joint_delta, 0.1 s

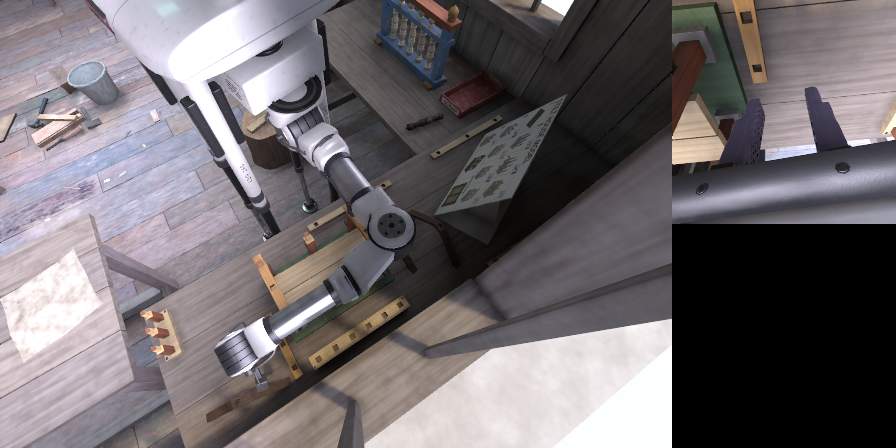R joints 3 91 94 98 74 83 -98, 505 -411 147, -27 0 -96, -2 -100 1, 38. Torso joints 666. Base. Camera 733 -271 956, -36 25 -90, 66 75 -6

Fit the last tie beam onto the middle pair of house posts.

R491458533461510496586500 B500500500
